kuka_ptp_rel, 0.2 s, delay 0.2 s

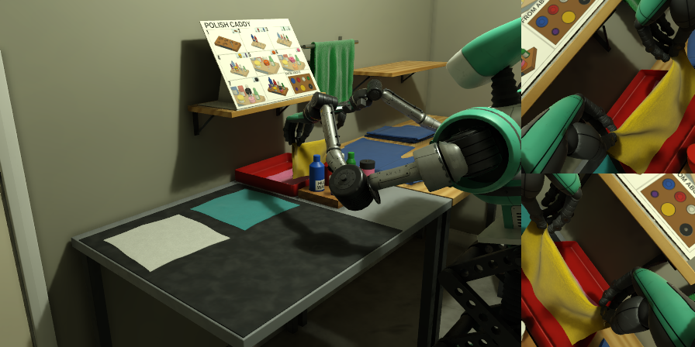R joints 78 25 -42 89 38 -74 17, 694 -92 974, 30 0 -96, 88 38 27, 0, tips 15 45 122, 23 57 125, 4 54 124, -13 51 122, -27 52 110. L joints 75 24 -38 91 35 -75 15, 692 92 975, 31 -1 -95, -88 37 -29, 0, tips 17 -45 122, 22 -58 126, 4 -54 125, -13 -51 121, -28 -52 109. Torso joints 161. Base. Camera -298 1297 1365, 66 -68 -30, -72 -69 -3

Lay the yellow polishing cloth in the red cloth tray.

R: PTP_REL {A1 -0.36, A2 -0.50, A3 -0.12, A4 -1.79, A5 0.12, A6 1.20, A7 -0.65}
L: PTP_REL {A1 -0.18, A2 -0.52, A3 -0.27, A4 -1.83, A5 -0.08, A6 1.16, A7 -0.63}
